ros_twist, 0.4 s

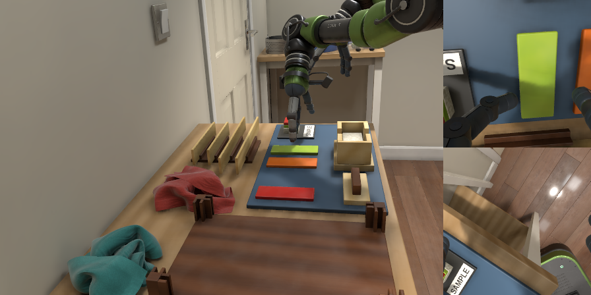R 632 -217 137, 24 2 -97, -47 -87 -13, 126, tips 0 -75 146, 12 74 147, -12 74 147. L 563 90 65, -5 3 -100, -27 96 4, 101, tips 0 62 146, 12 -106 126, -12 -6 146. Base. Camera 81 967 427, 60 -71 -37, -78 -62 -9

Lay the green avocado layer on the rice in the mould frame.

right_twist: {linear: {x: 0.000, y: 0.000, z: 0.000}, angular: {x: 0.00, y: 0.00, z: 0.00}}
right_gripper: {position: 0.126}
right_thumb: {thumb_x: 0.000, thumb_y: 0.000, thumb_z: 0.000}
right_index: {index_x: 0.000, index_y: 0.000, index_z: 0.000}
right_middle: {middle_x: 0.000, middle_y: 0.000, middle_z: 0.000}
left_twist: {linear: {x: 0.001, y: -0.001, z: -0.020}, angular: {x: -0.03, y: -0.01, z: 0.02}}
left_gripper: {position: 0.101}
left_thumb: {thumb_x: 0.000, thumb_y: 0.000, thumb_z: 0.000}
left_index: {index_x: 0.000, index_y: 0.000, index_z: 0.000}
left_middle: {middle_x: 0.000, middle_y: 0.000, middle_z: 0.000}
cmd_vel: {linear: {x: 0.000, y: 0.000}, angular: {z: 0.000}}
